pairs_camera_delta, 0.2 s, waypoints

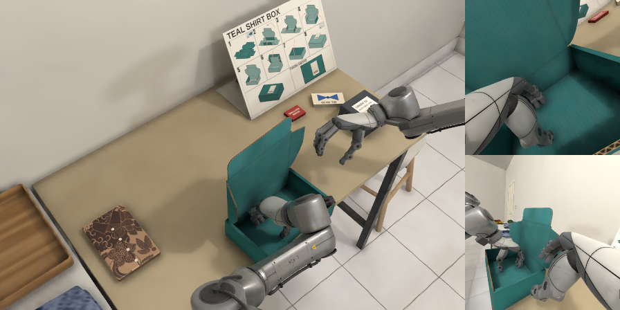R 274 1 1305, -42 86 29, -90 -37 -21, 56, tips 13 14 134, 25 87 136, 7 87 135, -11 87 131. L 113 193 1312, -2 63 77, 70 56 -45, 56, tips 13 -14 133, 25 -87 136, 7 -86 135, -11 -87 132. Base. Camera 1148, 1 -64 -77

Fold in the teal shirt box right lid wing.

R: position x=+0 y=-8 z=+4 rotation rx=-7.1 ry=+4.5 rz=+4.6 grip=+1 thumb thumb_x=+0 thumb_y=+1 thumb_z=+0 index index_x=+0 index_y=+0 index_z=+0 middle middle_x=+0 middle_y=+1 middle_z=+0 ring ring_x=+0 ring_y=+0 ring_z=+0 | L: position x=+0 y=+9 z=+10 rotation rx=-0.6 ry=+0.3 rz=-0.4 grip=-1 thumb thumb_x=+1 thumb_y=-4 thumb_z=+0 index index_x=+0 index_y=-4 index_z=+0 middle middle_x=+1 middle_y=-5 middle_z=+1 ring ring_x=+0 ring_y=+0 ring_z=+0 | base forward=+0 left=+0 turn_left=+0.0
